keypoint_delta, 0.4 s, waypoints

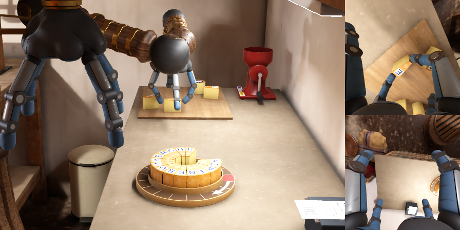R -165 262 762, 0 100 0, 64 0 77, 195, tips 0 -110 179, 109 0 179, 0 109 179, -109 0 179. L 8 514 1751, 0 100 0, -99 0 -11, 68, tips 0 44 179, 143 0 161, 0 -44 179, -143 0 160. Base. Camera 573, 0 31 95, 100 -1 0

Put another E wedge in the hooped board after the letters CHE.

R500500500500500500500500500r500500500 L499500498495500500504500501t500500500i504500496m500500500r496500497 B500500500
